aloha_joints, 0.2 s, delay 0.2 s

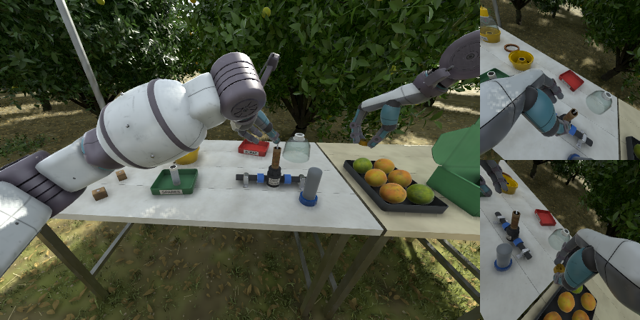R joints 149 74 -94 105 93 -69 12, 737 -407 216, 1 -1 -100, 94 35 0, 18, tips 21 39 153, 34 77 155, 9 78 154. L joints 118 27 -64 117 48 -96 134, 752 -93 219, 31 -65 -69, -78 -59 20, 58, tips 22 -19 153, 33 -97 155, 9 -97 154. Torso joints 268. Base. Head -1 30. Camera 271 -3 421, 86 -2 -51, -3 -100 0
[2.066, 0.468, -1.115, 2.044, 0.830, -1.676, 2.332, 0.49, 0.022, -0.019, 0.153, 0.033, -0.097, 0.155, 0.009, -0.097, 0.154, 2.607, 1.291, -1.648, 1.833, 1.616, -1.200, 0.216, 0.15, 0.021, 0.039, 0.153, 0.034, 0.077, 0.155, 0.009, 0.078, 0.154, 0.268, 0.000, 0.000, 0.000, -0.025, 0.530]

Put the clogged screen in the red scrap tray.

[2.106, 0.399, -1.275, 2.018, 0.650, -1.730, 2.331, 0.49, 0.022, -0.018, 0.153, 0.033, -0.098, 0.155, 0.009, -0.097, 0.154, 2.606, 1.293, -1.649, 1.835, 1.615, -1.196, 0.216, 0.03, 0.023, 0.054, 0.148, 0.032, 0.068, 0.152, 0.009, 0.071, 0.151, 0.269, 0.000, 0.000, 0.000, -0.022, 0.529]
